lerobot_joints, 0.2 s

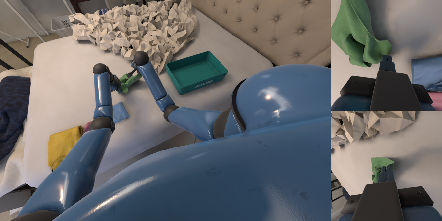R joints -8 33 94 -4 -92 65, 707 -139 144, 57 1 -82, -69 -53 -49, 2. L joints -14 47 57 6 -95 -95, 697 37 50, 13 -13 -98, -93 34 -17, 2. Torso joints 468. Base. Camera 88 -29 691, 42 -22 -88, -45 -89 0
{"right_j1.pos": -8.5, "right_j2.pos": 33.1, "right_j3.pos": 94.1, "right_j4.pos": -4.4, "right_j5.pos": -92.3, "right_j6.pos": 64.6, "right_grip.pos": 2, "left_j1.pos": -14.2, "left_j2.pos": 46.9, "left_j3.pos": 57.4, "left_j4.pos": 5.7, "left_j5.pos": -95.3, "left_j6.pos": -95.2, "left_grip.pos": 2, "t1.pos": 468.0, "forward.pos": 0.0, "left.pos": 0.0, "turn_left.pos": 0.0}

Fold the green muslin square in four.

{"right_j1.pos": -8.5, "right_j2.pos": 32.8, "right_j3.pos": 94.0, "right_j4.pos": -4.4, "right_j5.pos": -91.9, "right_j6.pos": 64.7, "right_grip.pos": 0, "left_j1.pos": -14.2, "left_j2.pos": 46.7, "left_j3.pos": 57.2, "left_j4.pos": 5.7, "left_j5.pos": -94.9, "left_j6.pos": -95.3, "left_grip.pos": 5, "t1.pos": 478.5, "forward.pos": 0.0, "left.pos": -0.1, "turn_left.pos": 0.0}
